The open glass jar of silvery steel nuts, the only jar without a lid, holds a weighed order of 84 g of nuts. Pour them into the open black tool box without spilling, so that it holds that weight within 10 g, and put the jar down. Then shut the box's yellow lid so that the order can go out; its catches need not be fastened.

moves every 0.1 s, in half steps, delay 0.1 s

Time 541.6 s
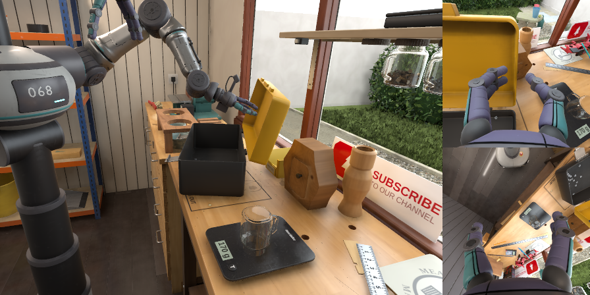C522 R455498377500600500546500589083t500450596i508549597m492549597e405476364 L525545435593538496494503400022t500517596i508484597m492485596e455487459

Li500499500
hold
hold
L510502500
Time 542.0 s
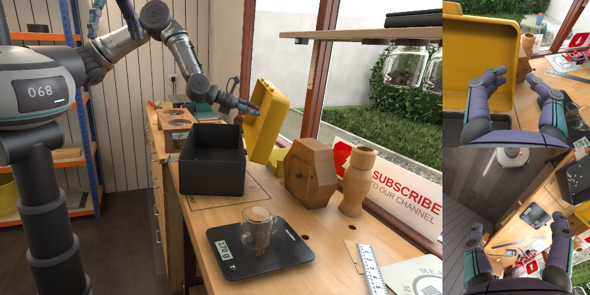C522 R454498377500600500546500589083t500450596i508549597m492549597e405476364 L525545434594535499499500400024t500518596i508483597m492483597e456489458

L520506499
L534510500
L543514499
L537512499
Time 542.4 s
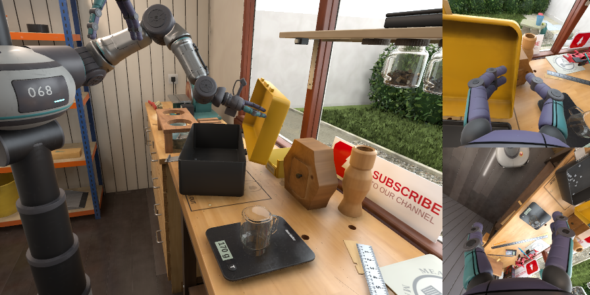C522 R454498377500600500546500589083t500450596i508549597m492549597e405476364 L531547434594535499498500400024t500518596i508483597m492483597e458491456

L526508499
L513504499
hold
hold
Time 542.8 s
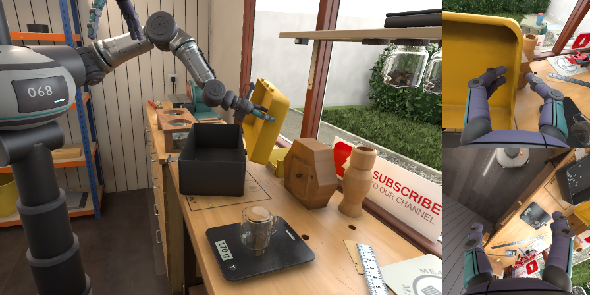C522 R454498377500600500546500589083t500450596i508549597m492549597e405476364 L536549434594535499498500400024t500518596i508483597m492483597e460495454

Lt500497500i500502500m500502500
Lt500494500i500506500m500505500
Lm500505500
Lt500494500i500506500m500505500
Lt500494500i500506500m500505500
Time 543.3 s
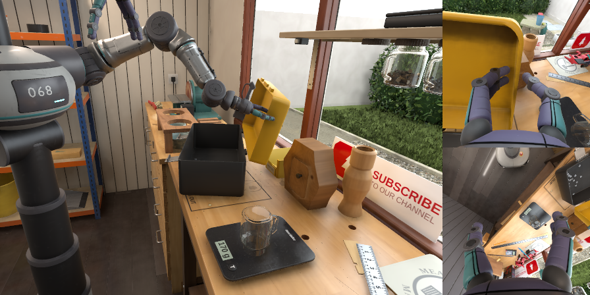C522 R454498377500600500546500589083t500450596i508549597m492549597e405476364 L536549434594535499498500400014t500512596i508488597m492487597e460495454

Lt500494500i500506500m500505500
Lt500494500i500506500m500505500
Lt500494500i500506500m500505500
Lt500499500i500506500m500505500
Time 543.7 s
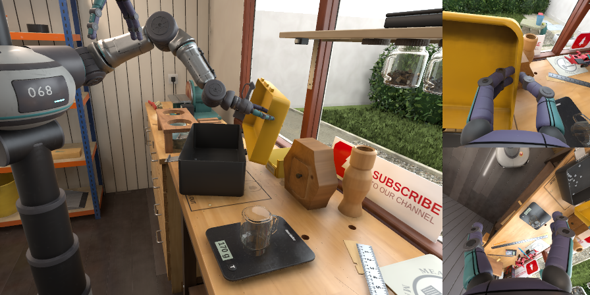C522 R454498377500600500546500589083t500450596i508549597m492549597e405476364 L536549434594535499498500400003t500507597i508493597m492492597e460495454

Lt500500499i500501499m500506500
Lt500493496i500506497m500503498
Lt500486493i500509495m500507496
Lt500481489i500513493m500510493
L497498500t500481489i500514493m500512494
